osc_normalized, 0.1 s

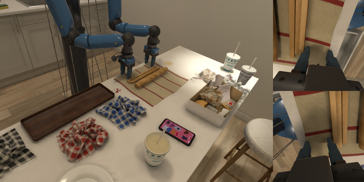R 410 26 947, 0 0 -100, 100 -1 0, 44. L 413 255 945, 0 0 -100, -100 1 0, 43. Base. Camera 1044 -642 1560, -49 61 -63, 73 68 9

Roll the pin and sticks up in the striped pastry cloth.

[0.001, -0.001, -0.016, 0.000, 0.000, 0.000, 0.07, -0.003, -0.004, -0.016, 0.000, 0.000, 0.000, 0.08, 0.000, 0.000, 0.000]
